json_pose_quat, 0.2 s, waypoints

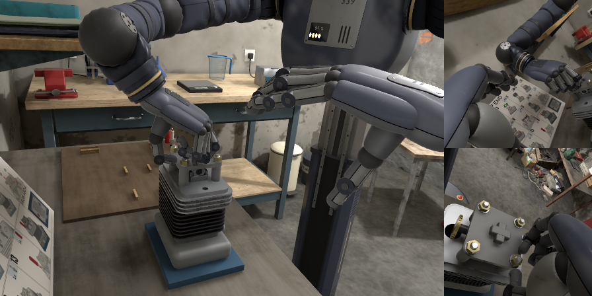R 547 -21 1054, 0 0 -100, -76 65 0, 11, tips 17 28 106, 17 66 108, 7 44 74, -10 41 62, -22 40 58. L 594 196 1166, 3 -65 -76, -4 76 -65, 96, tips 15 12 123, 21 -106 124, 4 -107 125, -13 -107 121, -28 -103 103. Base. Camera 895 335 1286, -72 -58 -36, -65 76 7
{"right": {"position": [0.547, -0.021, 1.054], "rotation": [0.000, 0.421, -0.907, -0.003], "gripper": 0.011, "thumb": [0.017, 0.028, 0.106], "index": [0.017, 0.066, 0.108], "middle": [0.007, 0.044, 0.074], "ring": [-0.010, 0.041, 0.062], "little": [-0.022, 0.040, 0.058]}, "left": {"position": [0.594, 0.196, 1.166], "rotation": [0.009, -0.022, 0.939, -0.344], "gripper": 0.096, "thumb": [0.015, 0.012, 0.123], "index": [0.021, -0.106, 0.124], "middle": [0.004, -0.107, 0.125], "ring": [-0.013, -0.107, 0.121], "little": [-0.028, -0.103, 0.103]}, "base": [0.000, 0.000, 0.000]}

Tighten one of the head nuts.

{"right": {"position": [0.547, -0.022, 1.058], "rotation": [0.000, 0.417, -0.909, -0.002], "thumb": [0.017, 0.029, 0.106], "ring": [-0.010, 0.041, 0.064], "little": [-0.021, 0.039, 0.059]}, "left": {"thumb": [0.016, 0.012, 0.123], "middle": [0.004, -0.106, 0.125], "little": [-0.028, -0.105, 0.103]}}
